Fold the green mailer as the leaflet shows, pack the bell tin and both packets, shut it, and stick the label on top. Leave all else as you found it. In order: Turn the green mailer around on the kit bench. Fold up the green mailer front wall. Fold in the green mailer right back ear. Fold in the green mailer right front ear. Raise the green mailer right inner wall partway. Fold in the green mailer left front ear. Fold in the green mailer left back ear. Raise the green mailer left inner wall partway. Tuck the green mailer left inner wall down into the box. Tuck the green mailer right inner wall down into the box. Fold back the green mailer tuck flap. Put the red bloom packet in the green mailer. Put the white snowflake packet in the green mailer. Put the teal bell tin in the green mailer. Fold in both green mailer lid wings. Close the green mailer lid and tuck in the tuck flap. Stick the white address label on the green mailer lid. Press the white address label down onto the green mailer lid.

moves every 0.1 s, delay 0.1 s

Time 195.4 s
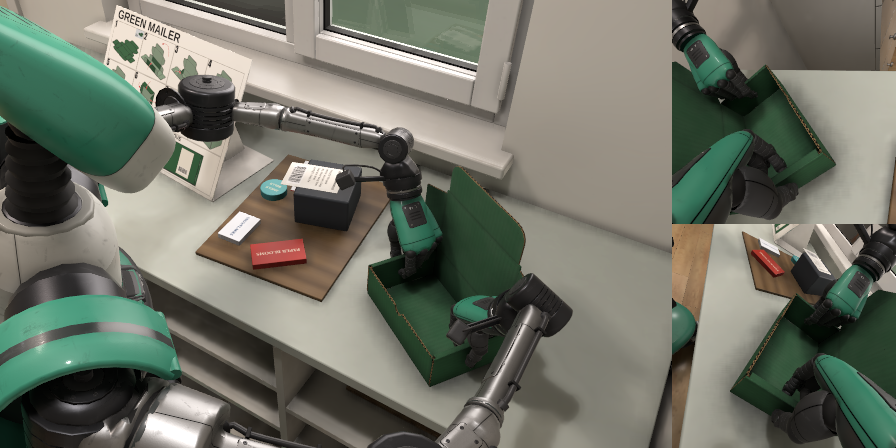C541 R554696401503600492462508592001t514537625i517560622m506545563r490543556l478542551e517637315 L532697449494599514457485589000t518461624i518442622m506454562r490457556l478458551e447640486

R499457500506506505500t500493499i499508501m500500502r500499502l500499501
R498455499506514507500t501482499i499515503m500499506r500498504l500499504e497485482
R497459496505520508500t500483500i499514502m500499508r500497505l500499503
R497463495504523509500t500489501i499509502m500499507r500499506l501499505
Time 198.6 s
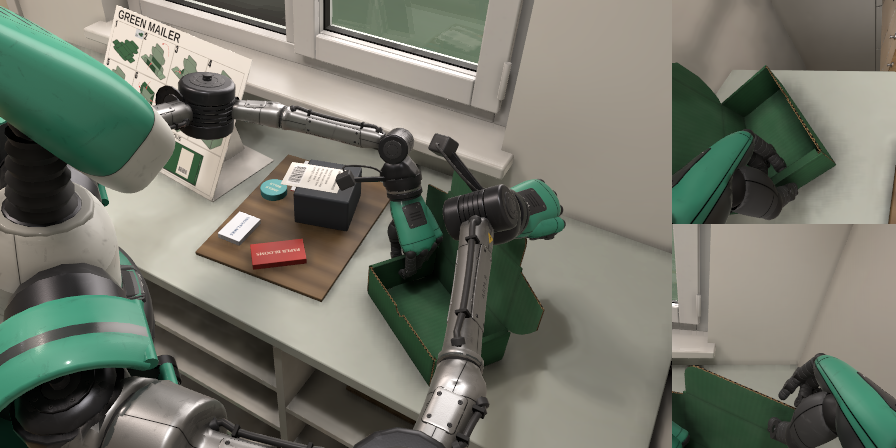C541 R564646420504588547587474541011t515528625i516566626m506544574r490540566l479539560e515619306 L532697449494599514457485589000t518460624i518442622m506454562r490457556l478458551e448639486

Rt500505500i500495500
R500501500t500505500i500494500
R500501500t500505500i501494500
Rt500505500i501494500
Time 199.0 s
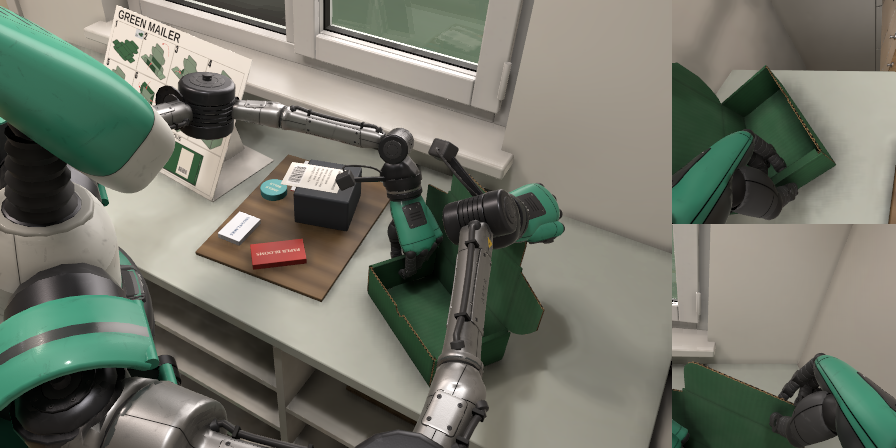C541 R564647420504588547587474541001t515535625i516559626m506544574r490540566l479539560e515620306 L532697449494599514457485589000t518460624i518442622m506454562r490457556l478458551e448639486

R501502500t500501500i501494500
Rt500502499
Rt500506498i500495498m500500499r500500499l500500499
Rt501512496i502490495m500500497r500500497l500500498
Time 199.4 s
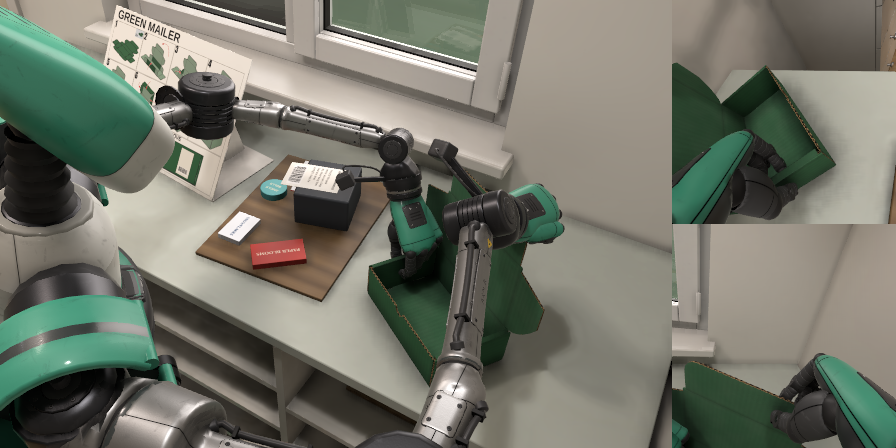C541 R564647420504588547587474541000t515536625i517554626m506544574r490540566l479539560e515620306 L532697449494599514457485589000t518460624i518442622m506454562r490457556l478458551e448639486

Rt502518493i503485492m500500497l500500497
Ri503486493m500500497r500500497
Rt500511496i501490496m500500497r500500497l501501497
Rt500509497m500500497r500500497
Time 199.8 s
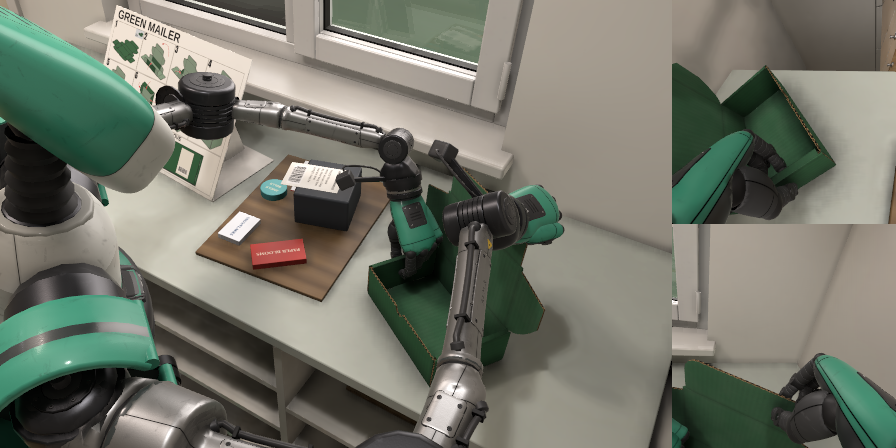C541 R565648420504588546588475541000t516540624i519553625m506544570r490540563l479539557e515620306 L532697449494599514457485589000t518460624i518442622m506454562r490457556l478458551e448639486

Rt499508498i499491497m500500497r500500497l501501498
R500498500t499505499i500493498m500500497r500500497l500500498
R500498500m500500497l500500498
Rt500506498m500500497r500501498
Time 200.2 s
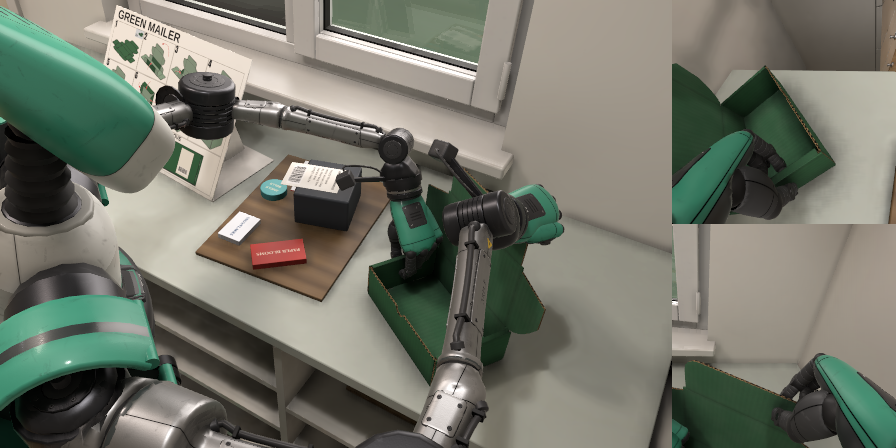C541 R564648420504588547587475541000t515539624i516553625m506544567r490540560l479540554e515620306 L532697449494599514457485589000t518460624i518442622m506454562r490457556l478458551e448639486

Rm500501498l500501499
hold
R500499500501500498500t501507498r499501499l500501499
R498500498504500492500
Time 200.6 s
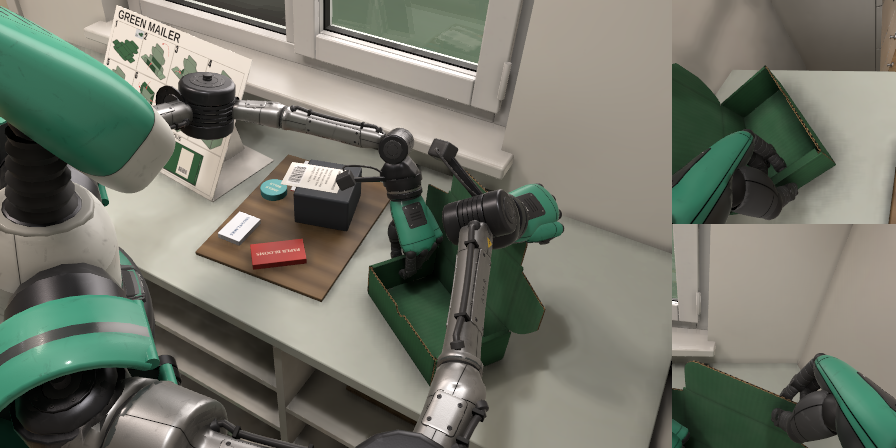C541 R564647420504588547587474541000t515539624i516553625m506545564r491541558l479541552e515620306 L532697449494599514457485589000t518460624i518442622m506454562r490457556l478458551e448639486

R495501497506501486500
R494501496508501483500
R493502497508500483500e494514485
R493502497508499483500
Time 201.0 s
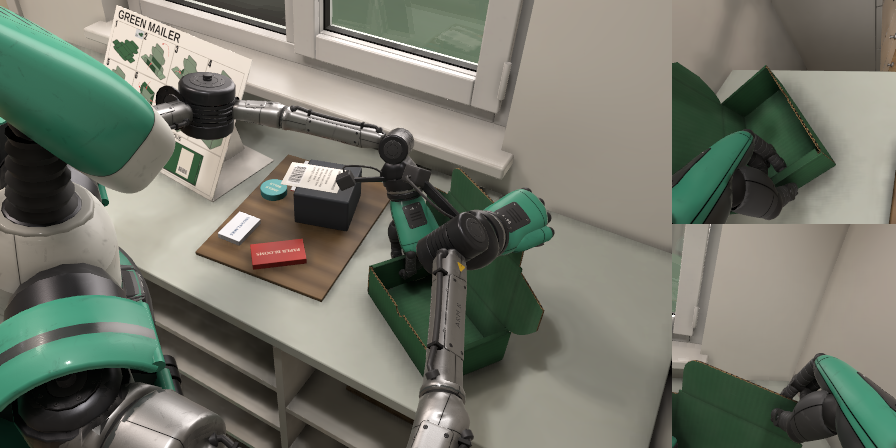C541 R563648419522581554580454537000t516538624i516553625m506545564r490542557l478541552e513624301 L532697449494599514457485589000t518460624i518442622m506454562r490457556l478458551e448639486

R493503497508500482500r500501499
R493505496509500482500t500509497i502491497m500500499
R493506497509500482500t500511496i502489495
R493507497508500482500t500513495i502487494r500501499l500501499
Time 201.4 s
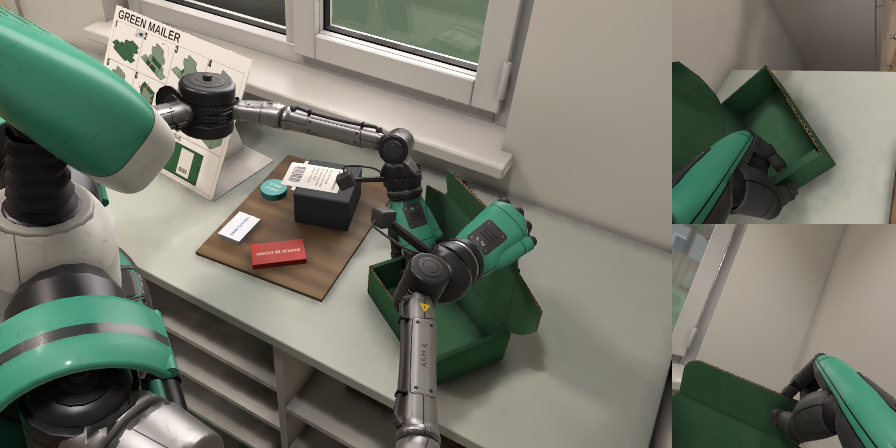C541 R560648418540566564565431531000t516538625i517554626m506545564r490542557l478541552e511632296 L532697449494599514457485589000t518460624i518442622m506454562r490457556l478458551e448639486

R493508497508500482500t500514495i502485494
R494510497509500482500t500515495e492525498
R495511497509501482500t500516494i503484493e493524500
R496513497509501481500i503483493e494523503
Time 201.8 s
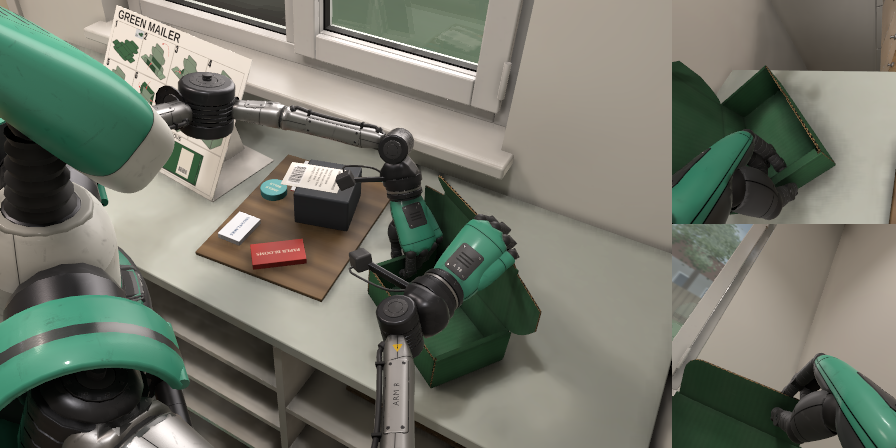C541 R557650417554546570545414522000t516539624i516554625m506545563r490543556l478542551e507643293 L532697449494599514457485589000t518460624i518442622m506454562r490457556l478458551e448639486

R496515498509500481500
R497519498508500482500
R497523498508500484500
R500528500506500488500t499512495
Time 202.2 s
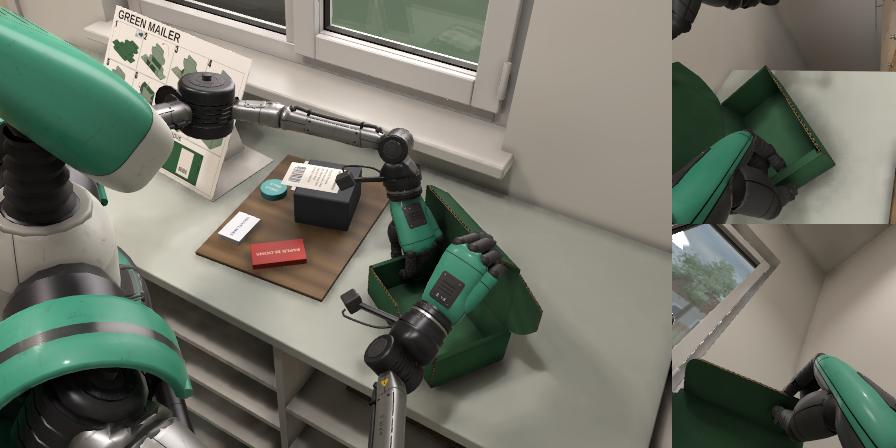C541 R554655415564518575518402508000t516542623i516555625m506545563r490543556l478542551e505653296 L532697449494599514457485589000t518460624i517442622m506454562r490457556l478458551e448639486

R503531501503500492500
R504523501
hold
hold
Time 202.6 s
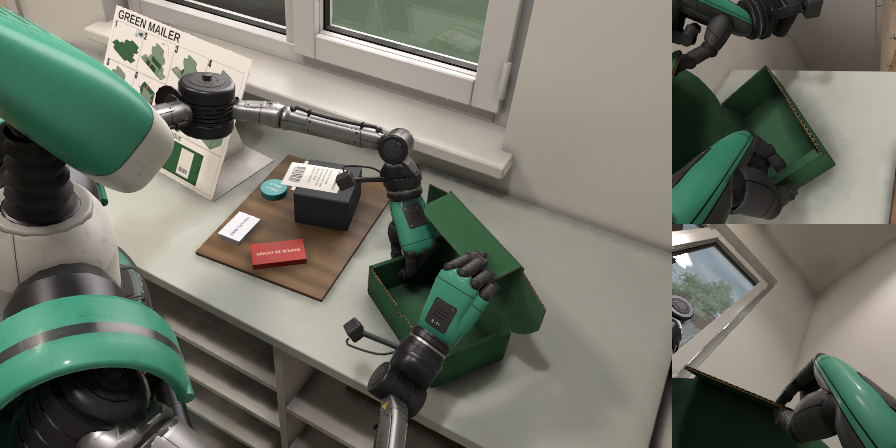C541 R555661416564510576510401505000t514541623i516554625m506545563r490543556l478542551e504657299 L532697449494599514457485589000t518460624i517442622m506454562r490457556l478458551e448639486

hold
L501500500500500500500
hold
Rt502513495
hold
Rt502512496i503485494 Lt502478490i501514494
R501500500t501505499i501493498 L500502500t501490496i500507498
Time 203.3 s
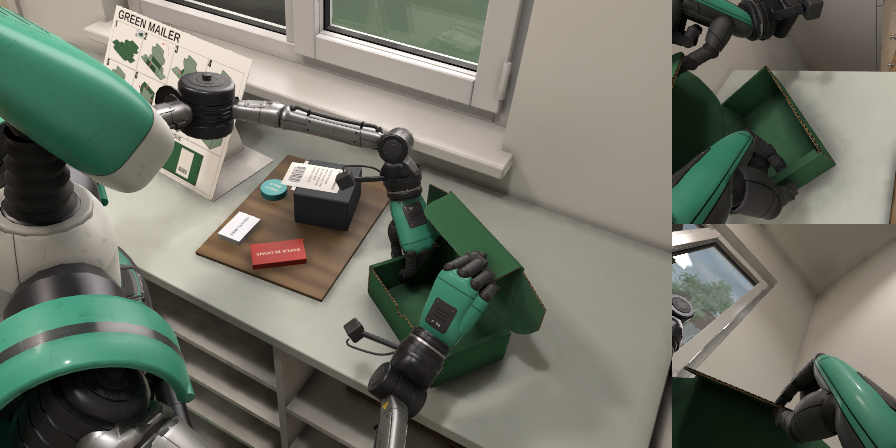C541 R555662416564510576510401505000t514540623i516554625m506545563r490543556l478542551e504657299 L532697449494599514457485589000t518460624i518442622m506454562r490457556l478458551e448639486

R500495500t499500500i499500500 L500504500500500501500t500501500i501500500
R500490500499501502500t499499500i499501500 L500504501i501499500
R501488500498501504500t500499500i500502500 Lt501501500i501498501
R503487501498501505500t500497499i500502499 Lt500501500i500497501
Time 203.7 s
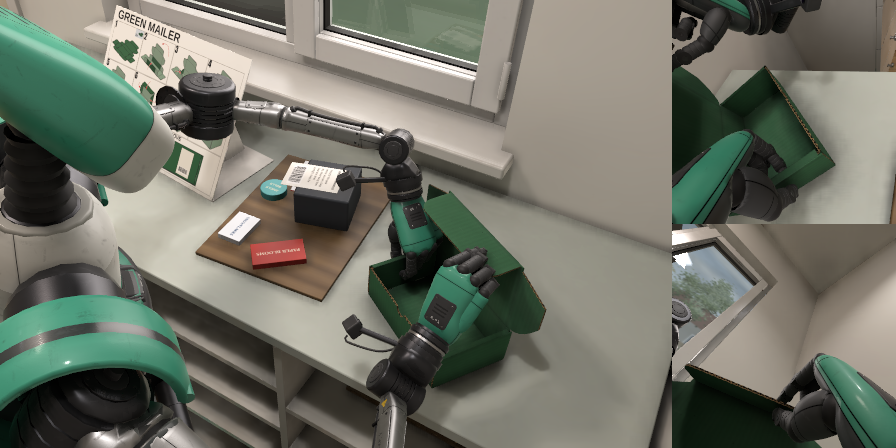C541 R554659415565511576511401505000t514539624i516556626m506545563r490543556l478542551e504657298 L532697449494599514457485589000t517463624i517441622m506454562r490457556l478458551e448639485

R504487501497500506500t500496499i499503499 Lt500503500i500496501
R504490501497500506500t501489500i499510499m500498503r500498504l500498503 Lt499517500i499485502m500499504r500502504l500502504
R502493501498500505500t501484501i499518499m500499504r500499503l500499503 Lt498522500i498479502m500501506r500501504l500501503
R499496500t501485501i500515500m500499508r500498507l501498506 L499501501t498524500i498476501m500502509r500502507l501502506
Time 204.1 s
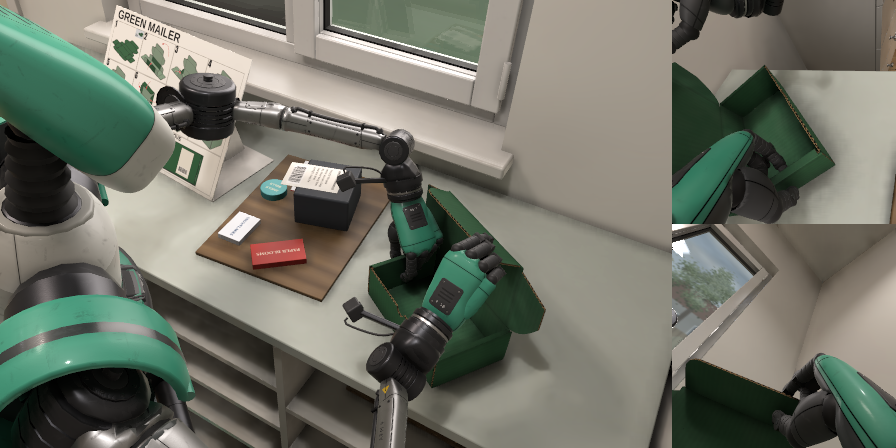C541 R555654416564520575519402509002t514535623i516560625m506545564r490543557l478542551e504654296 L532697449494599514457485589008t517467624i517435624m506454562r490457556l478459551e448639486

R496497498499500501500i500508501r500500504l500499502 Lm500502514r500500504l501500503
R491495496m500500506r500500504l501498503 Li499493500m500501511r500500504l500500503
R485493493t500498500m500500504r500500502l501499503 L499504501i499500500m499500510r500500502l500500502
R481492491499500501500r500500502 L498491502497500494500i500503500m499499511r500500502
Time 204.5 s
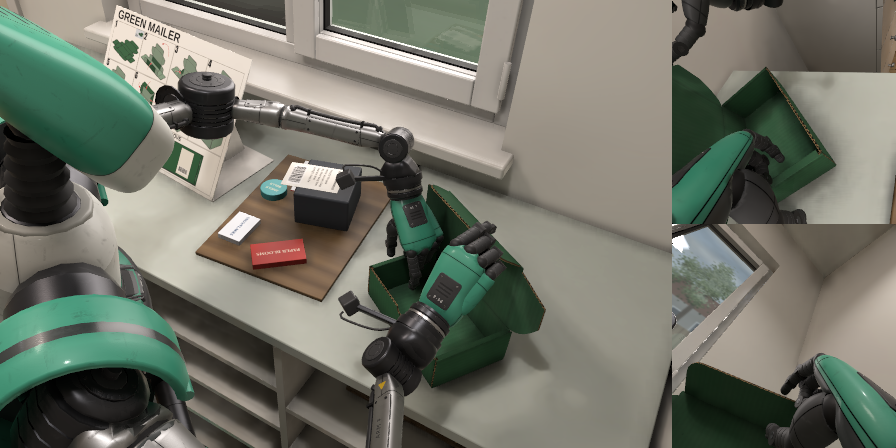C541 R552652415563522574522403510023t515520624i515574626m506543572r490541563l478539556e503652293 L532696449494599514457485589041t515491624i515411625m507458570r490459563l478460557e448639486

R479493490499500503500r500500502 L495472503492501484500i500503500m499498512
R485495487499498508500l500500501 L485457507494501480500m500498506r500501501l501500501
R495498482499496513500r500499501 L473453510500501483500m500499497r500501501e454485528
R504500478499495516500r500499501 L465464520499503495500m500501495
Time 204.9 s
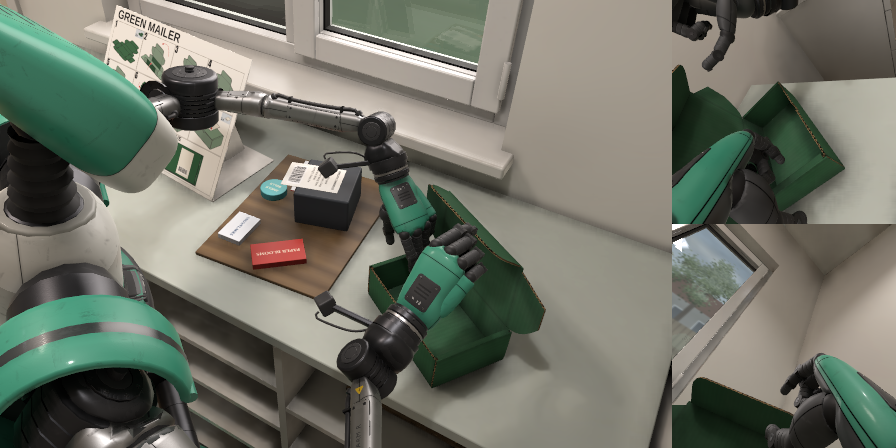C541 R546650410561527575528405512024t515520624i515574626m506543574r490541565l479539559e501649287 L530686450513599507457499590041t515492624i515414625m506456581r490459565l478460558e437638494

R507502477499494517500 L463479531492506508500m500501494r500500501
R508504478499494518500 L459492533490508514500l500501501
R509503479499494518500 L453496527492510513500
R507501479500495518500 L445497516496510509500
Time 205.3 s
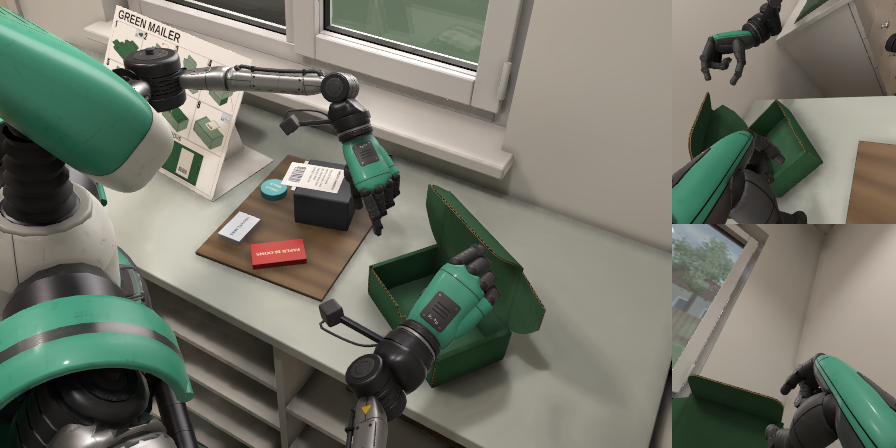C541 R548652400544543579552416517024t515519624i515574626m506543574r490540566l479539559e493638275 L512675461508600498464505593041t515492624i515414625m506457574r490460566l479461560e419635501

R506502478499495517500 L441498506500510505500e460492509
R506502478499494517500 L441500500502510503500
R508503478499494518500 L442503499503509503500
R510504481499496517500 L459516500502507502500
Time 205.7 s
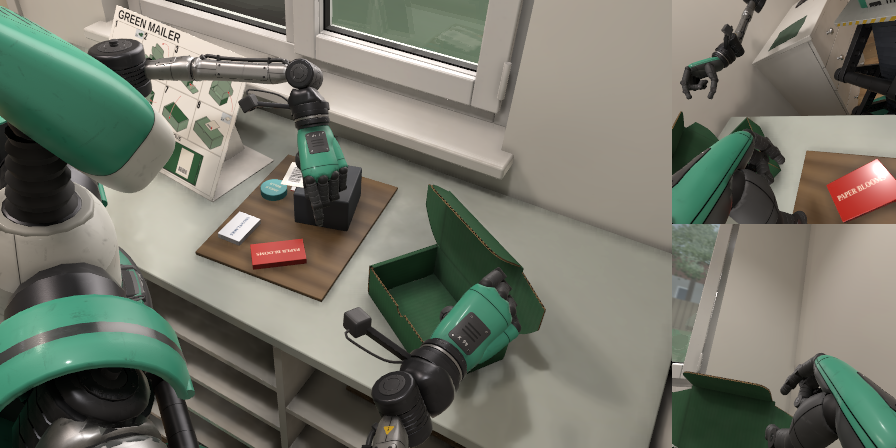C541 R550653392527552581568430522024t515519624i515574626m506543574r490540566l479539559e489633271 L490675464502600498476503597041t515492624i515414625m506457574r490460566l479461560e405632504

R512505485498497516500 L483534501501504502500
R513505490498498514500 L498538502
R514503496498500511500 L502522501500501501500
R512503500498501509500
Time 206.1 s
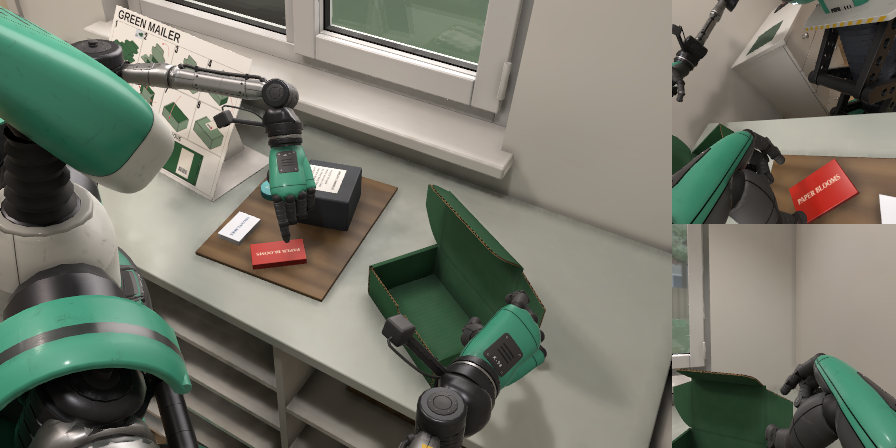C541 R555655385509558581582450527024t515519624i515574626m506543574r490540566l479539559e487629269 L480687464500600500483500598041t515492624i515414625m506457574r490460566l479461560e398634504

R511503502497501508500 L499500500
R512504502497501509500e512489508
R518505505496502512500e518483513
R525505506495503514500
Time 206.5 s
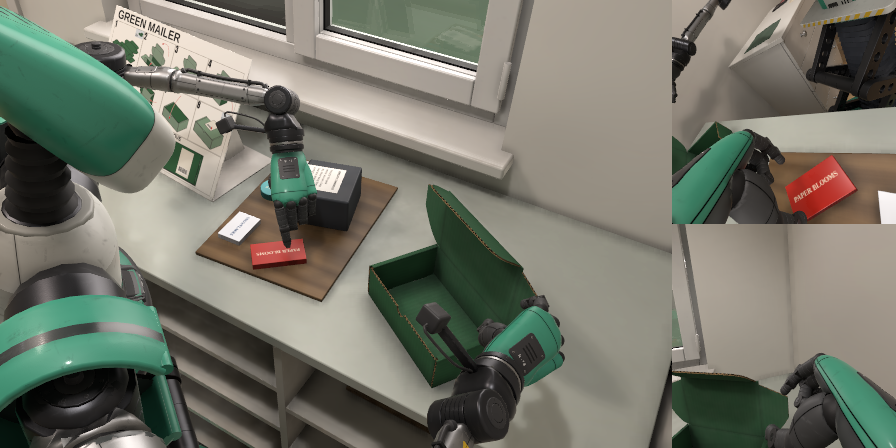C541 R560656386502562579588462527024t515519624i515574626m506543574r490540566l479539559e492624273 L480688464500600500483500599041t515492624i515414625m506457574r490460566l479461560e398634504

R528508507494503516500
R529506508494503517500
R530506508493504517500
R529506507493504517500
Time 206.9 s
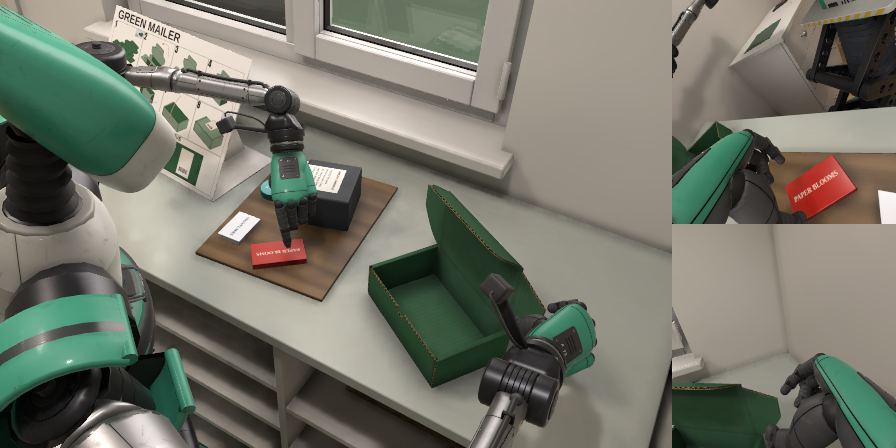C541 R572660389490567573596486525024t515519624i515574626m506543574r490540566l479539559e502618283 L480688464500600500483500599041t515492624i515414625m506457574r490460566l479461560e398634504

R520504505496503511500
R508502502499501504500
hold
R499499499
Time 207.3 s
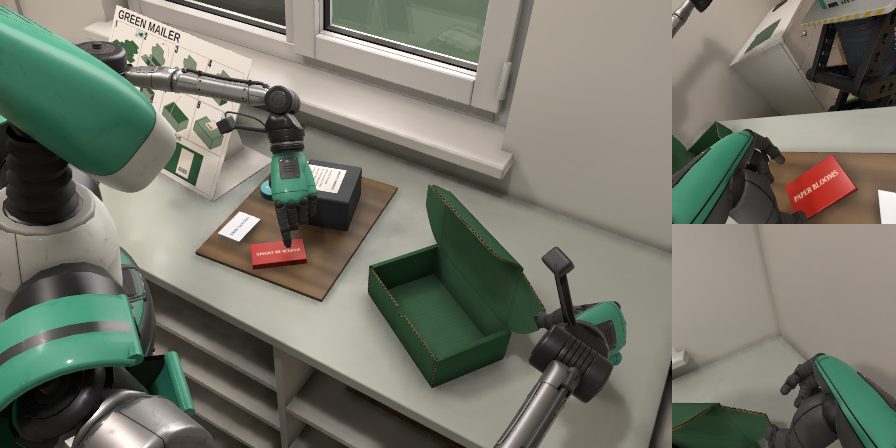C541 R578661391483569570597500523024t515519624i515574626m506543574r490540566l479539559e506617289 L480688465500600500483500599041t515492624i515414625m506457574r490460566l479461560e398634504

hold
hold
hold
R499500500 L499500500
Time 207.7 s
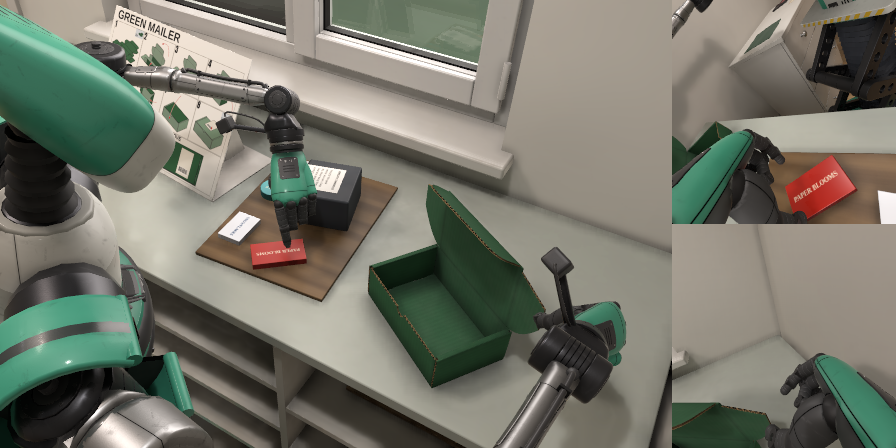C541 R578661391484569570597500523024t515519624i515574626m506543574r490540566l479539559e506617289 L480688464500600500483500599041t515492624i515414625m506457574r490460566l479461560e398634504

hold
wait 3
Lt500504501i502495501m500499508
Lt500511501i504491501m499490530
Lt500517500i506484500m499463547
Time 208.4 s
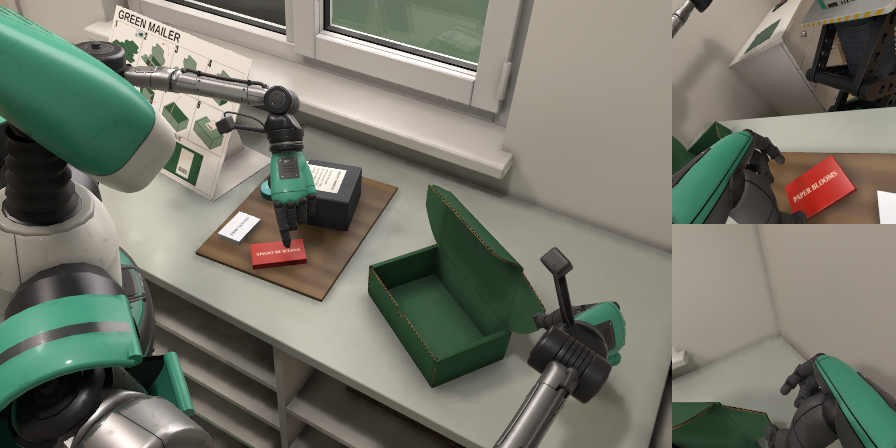C541 R578661391484569570597500523024t515519624i515574626m506543574r490540566l479539559e506617288 L480688464500600500483500599042t515492624i515413626m506457576r490460566l479461560e398634504

Lt500516498i506485498m500441540
Li505490498m501454521
Lm501473503
Lm501488499
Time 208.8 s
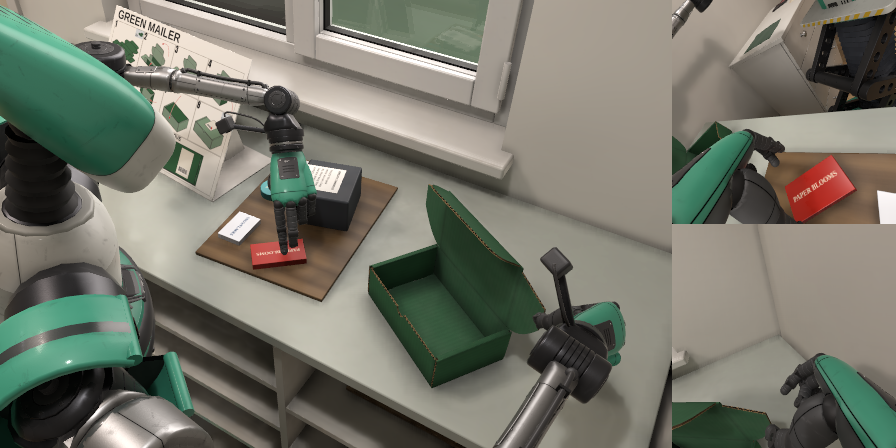C541 R578661391484569570597500523024t515519624i515574626m506543574r490540566l479539559e506617288 L480688464500600500483500599094t515511623i522397625m505405626r490460566l479461560e398634504

Lm501492500
hold
Lm500499500
L498505501t500491501i500504501m500505500
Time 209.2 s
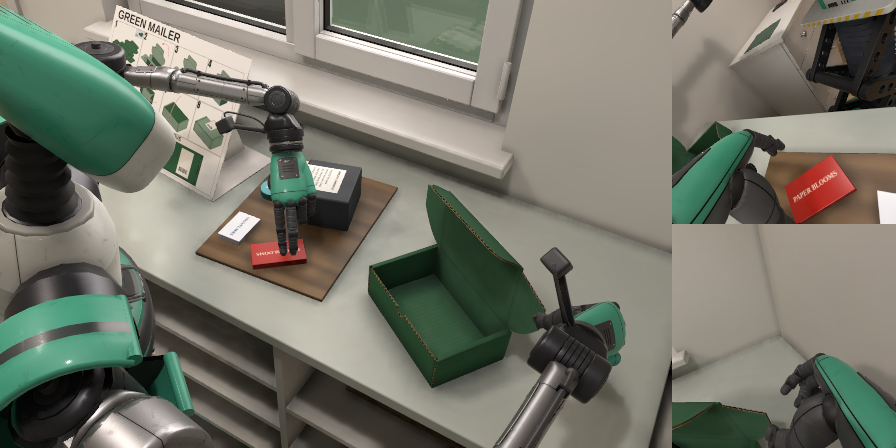C541 R578661391484569570597500523024t515519624i515574626m506543574r490540566l479539559e506617288 L480688464500600500483500599096t515512623i524394624m507393625r490460566l479461560e398634504

L493520501t500486501i500510501m500511500
L490530501t500492501i500512501m500512500
L493527501t500494500i500510500m500511500
L497519501t500497500i500504500m500505500
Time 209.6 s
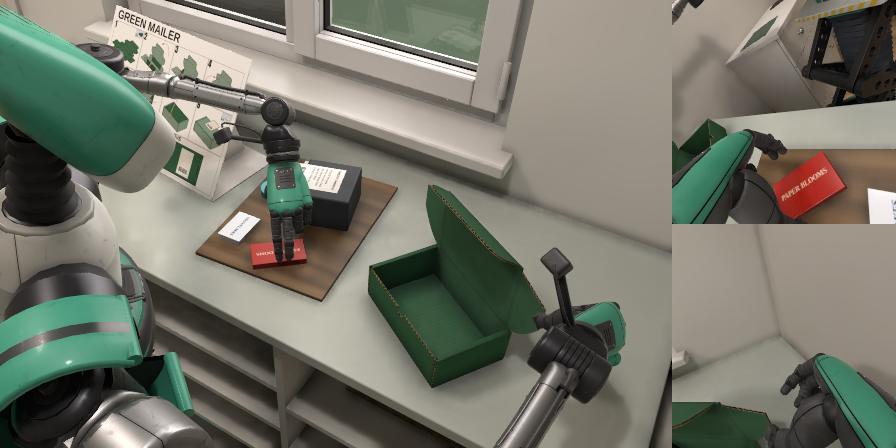C541 R578661391484569570597500523024t515519624i515574626m506543574r490540566l479539559e506617288 L478695465500600500483500599082t515500624i523404626m506403625r490460566l479461560e396635503

L499516500t500495500i500499500m500501500
L500513499t500488501i500504501m500504500r500500498l500499498
Lt500499500i500502500m500501500r500501500l500499500
L500501500t500502500r500500501
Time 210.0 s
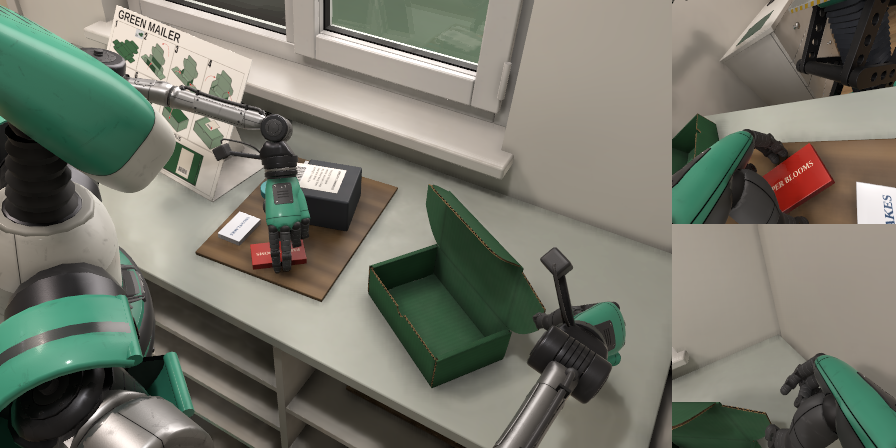C541 R578661391484569570597500523024t515519624i515574626m506543574r490540566l479539559e506617288 L477703465500600500483500599072t515495625i523408626m506408625r490460566l479461560e396637503

R500500500 Lt500504499r500500501l500500501
hold
Lt500496500i500503500m500505500
L500499501t500494500i500504500
L500498501t500493500i500504500
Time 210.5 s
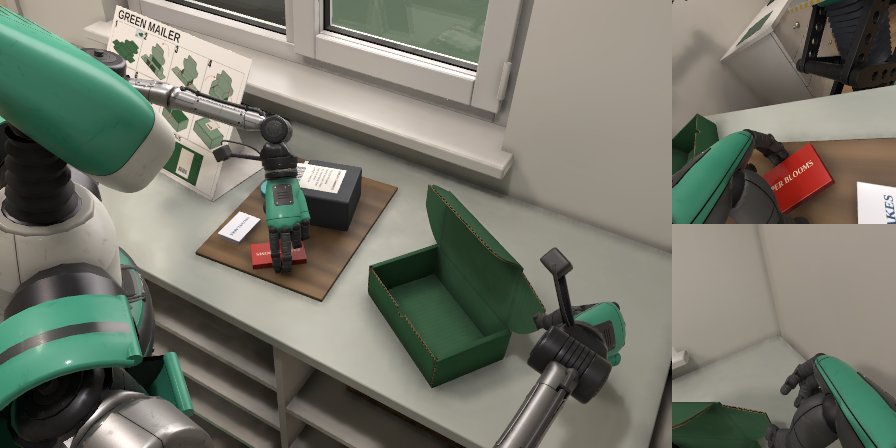C541 R578661391484569570597500523024t515519624i515574626m506543574r490540566l479539559e506617288 L477703465500600500483501599070t515495624i523411626m506411625r490460566l478461560e396637503

Lt500495500i500504500m500505500
Lt500495500i500504500m500505500
Lt500495500i500504500m500505500
Li500504500m500505500
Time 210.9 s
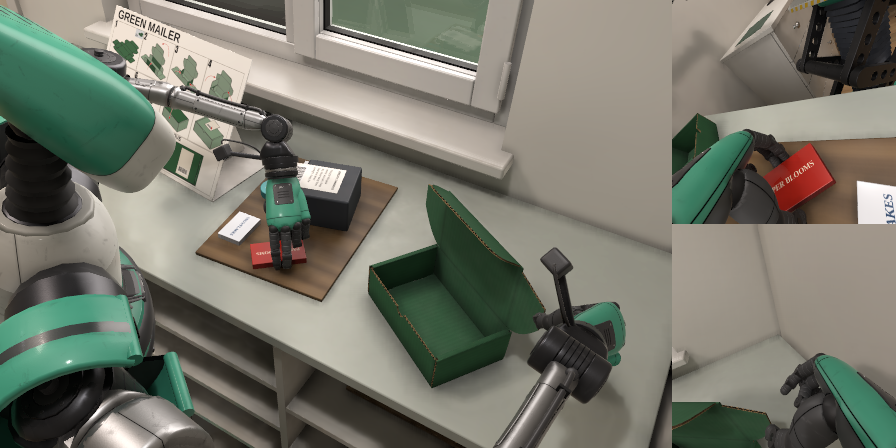C541 R578661391484569570597500523024t515519624i515574626m506543574r490540566l479539559e506617288 L477702465500600500483500599057t515489624i523416626m506417625r490460566l478461560e396637503

Lt500496500i500505500m500505500
Lt500501500m500499500
Lt500498500i500501500m500501500
Lt500491499i500503499m500504499r500500498l501500498
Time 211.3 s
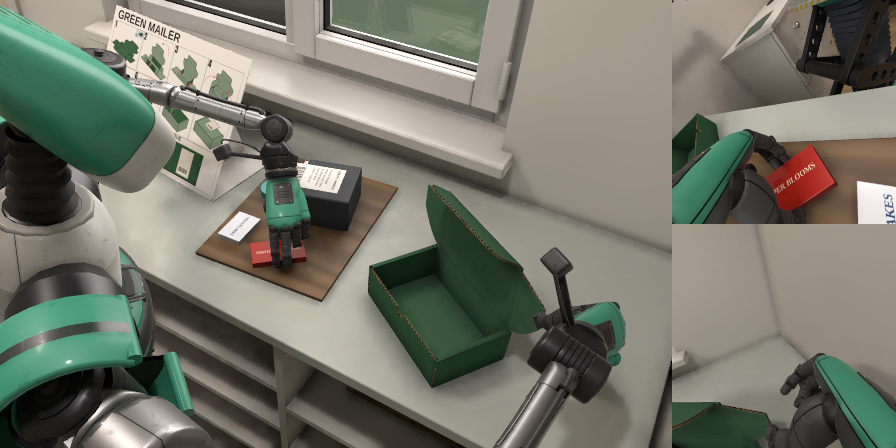C541 R578661391484569570597500523024t515519624i515574626m506543574r490540566l479539559e506617288 L477702465500600500483500599054t515488624i524419626m506419625r490460566l478461560e396637503

Lt501483498i500506499m500508498r500500497
Lt501481498i499508499m500508498r500500497l501500497
Li499509499m500509498r500500497
L499499500m499510498r500500497l501500498
Lr500500497l500500498
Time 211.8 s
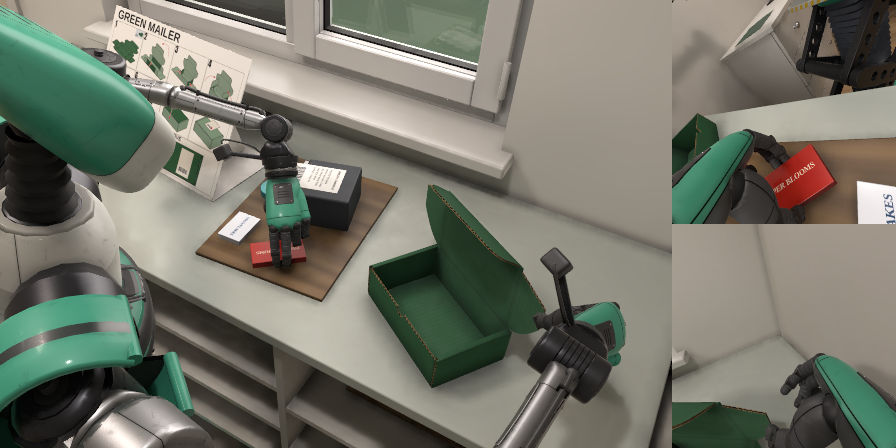C541 R578661391484569570597500523024t515519624i515574626m506543574r490540566l479539559e506617288 L477702465500600500483500599051t515486624i523420625m507420625r490460563l479461557e396637503

Lt501482497r500500497l500500498
L500499500
Lr500499497l500499498
hold
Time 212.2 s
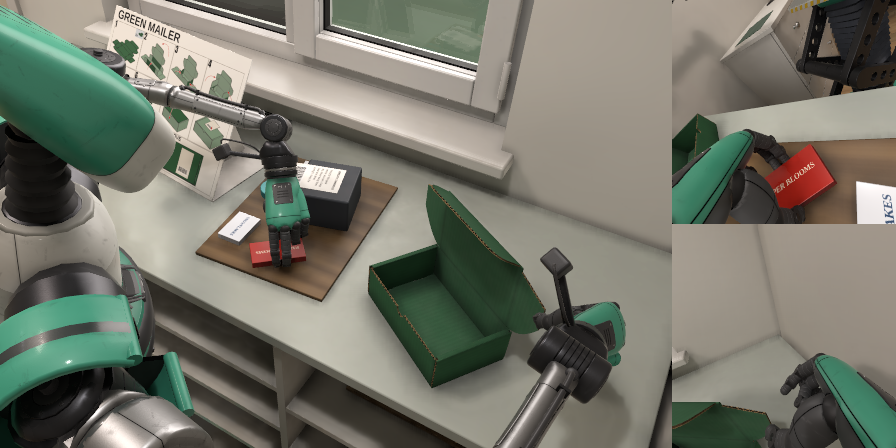C541 R578661391484569570597500523024t515519624i515574626m506543574r490540566l479539559e506617288 L477702465500600500483500599050t515486624i523420625m506421625r490460560l479460554e396637503

L500499499
Lr499499498l500499498
hold
hold
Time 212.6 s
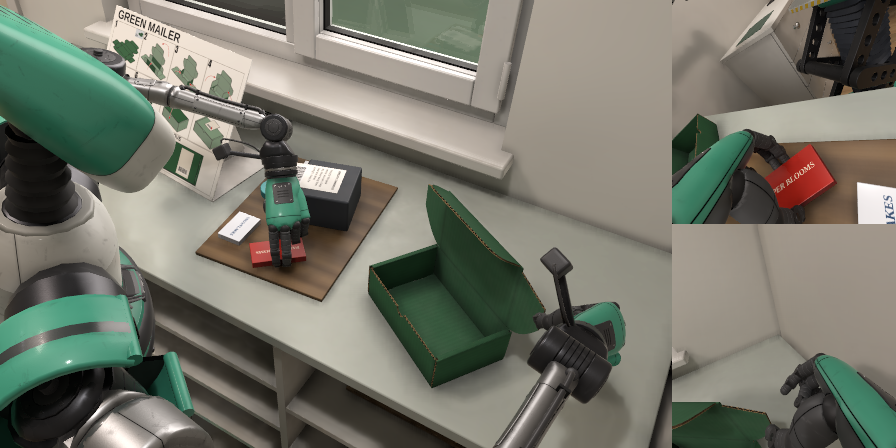C541 R578661391484569570597500523024t515519624i515574626m506543574r490540566l479539559e506617288 L477702465500600500483500599050t515486624i523420625m506421625r490459557l478459552e396637503

L500487500t500482497r500498499
L500472500
L500456501e496487501
L501447500500498500500e498485501
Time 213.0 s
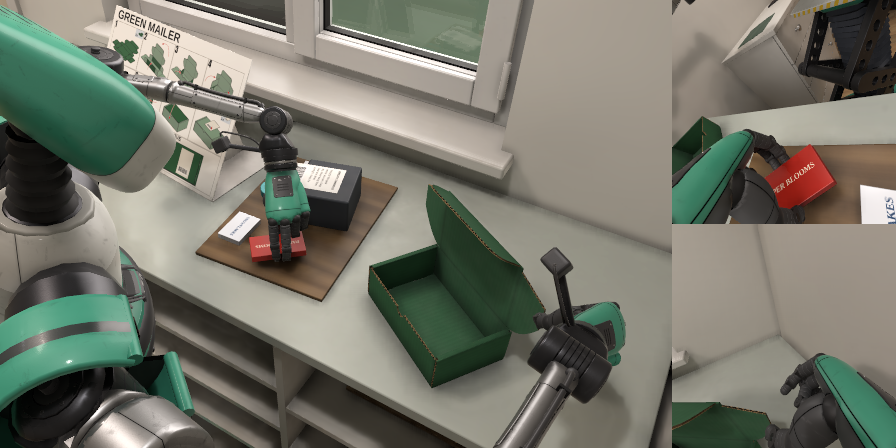C541 R578661391484569570597500523024t515519624i515574626m506543574r490540566l479539559e506617288 L477696465500600500483500599050t515486624i523420625m506421625r490457556l478459551e396635503

L508450500500491500500e499488501
L515461499499484500500e500492501
L521477499498478499500
L524491500498474499500
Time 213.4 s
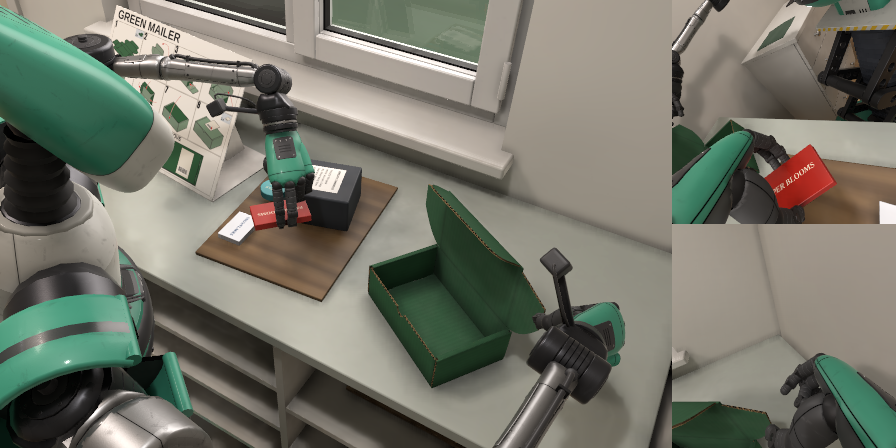C541 R578661391484569570597500523024t515519624i515574626m506543574r490540566l479539559e506617288 L481675465501600500467501594050t515486624i523420625m506421625r490457556l478459551e395630504

L524499500499472499500
L524501499499472498500
L524502498499472498500
L525502499499472498500
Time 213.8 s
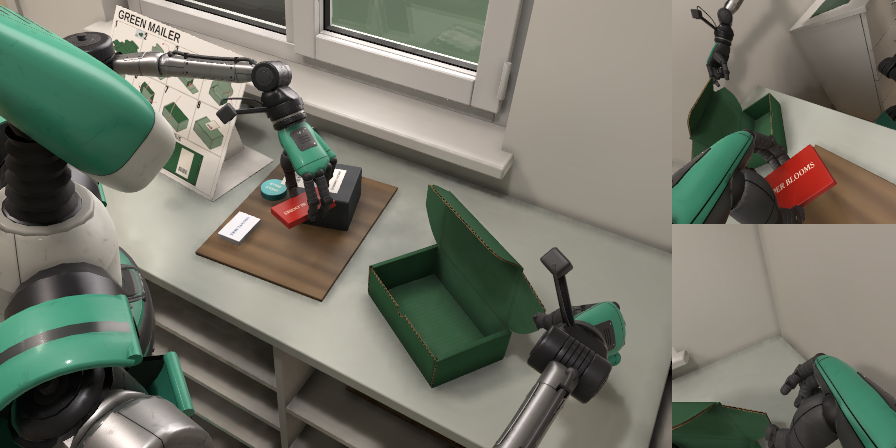C541 R578661391484569570597500523024t515519624i515574626m506543574r490540566l479539559e506617288 L492674465503600498432503574050t515486624i523420625m506421625r490457556l478459551e395630504

L525501499499472498500
L525501499500472498500
L525501498500472498500
L525502497500473498500e519500500
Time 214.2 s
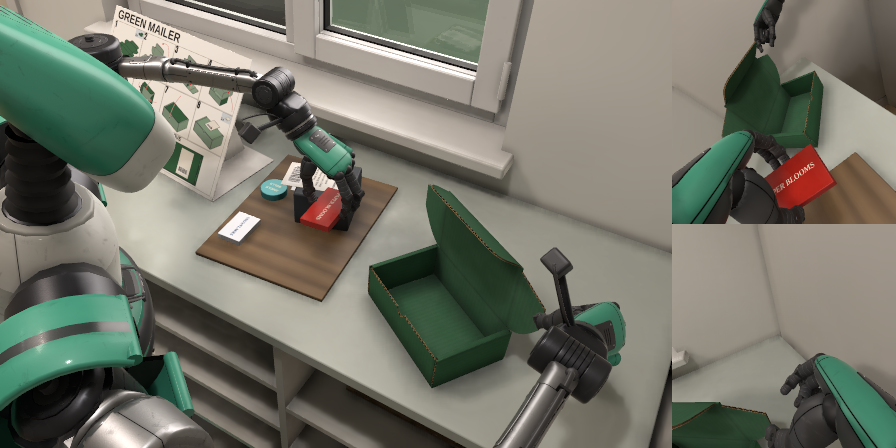C541 R578661391484569570597500523024t515519624i515574626m506543574r490540566l479539559e506617288 L503674464506600499409506540050t515486624i523420625m506421625r490457556l478459551e400631504

L527502492499473498500
L530501484500473497500
L531502469501476497500
L531502455501481496500
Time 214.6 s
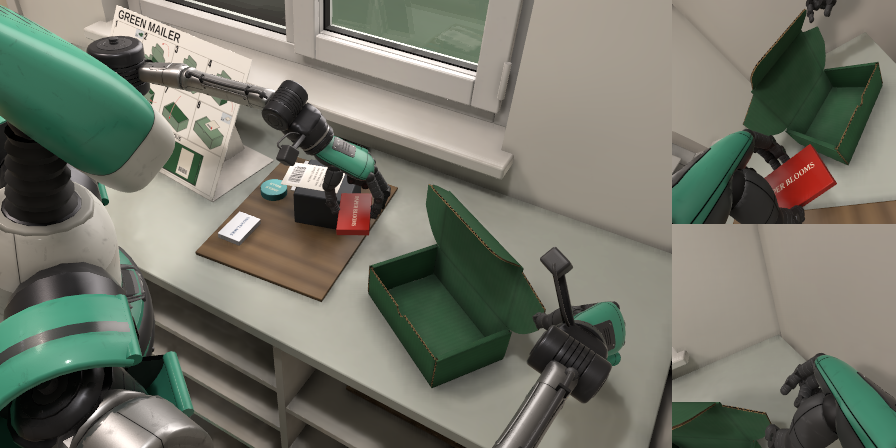C541 R578661391484569570597500523024t515519624i515574626m506543574r490540566l479539559e506617288 L513675461508600499401508507050t515486624i523420625m506421625r490457556l478459551e410632503

L531502448501484496500
L531502447502485496500e563508472
L530502447502485496500e562506465
L530502447502486496500e559506458
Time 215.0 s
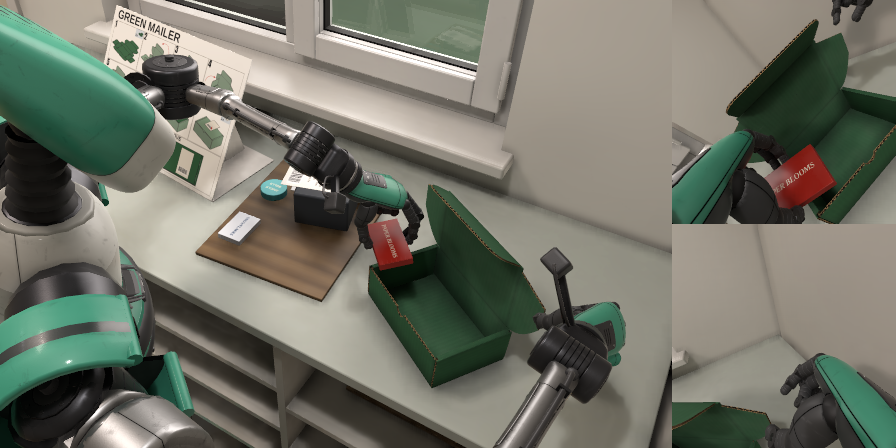C541 R578661391484569570597500523024t515519624i515574626m506543574r490540566l479539559e506617288 L526676441513599503403513481050t515486624i523420625m506421625r490457556l478459551e434636495

L531505448501486498500e554506452
L531510454500487501500e547506449
L530523471497492506500e531509458
L527536488495497511500e518512470
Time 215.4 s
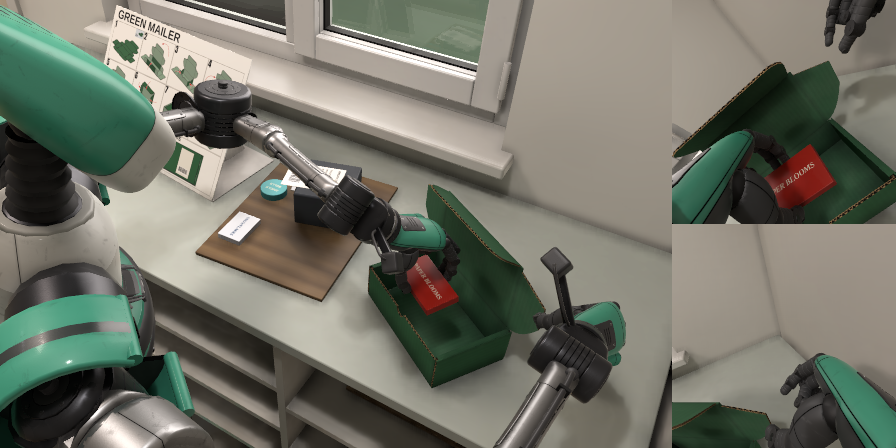C541 R578661391484569570597500523024t515519624i515574626m506543574r490540566l479539559e506617288 L541679419513599506409514460050t515486624i523420625m506421625r490457556l478459551e460640472

L517540499496500510500e508514482
L506539501497500505500e501515491
L501534501499500502500
L499528500
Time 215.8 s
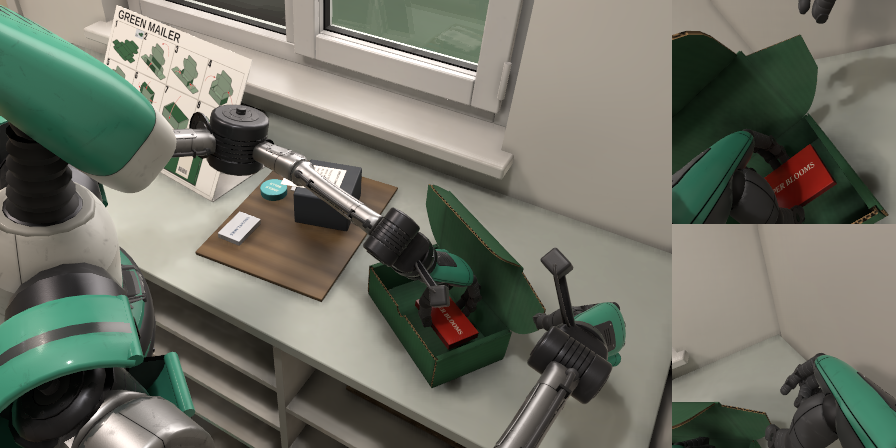C541 R578662391484569570597500523024t515519624i515574626m506543574r490540566l479539559e506617288 L547693417501600501409501459050t515486624i523420625m506421625r490457556l478459551e462644467

L499520500
L499514500499500500500
L500507500
hold
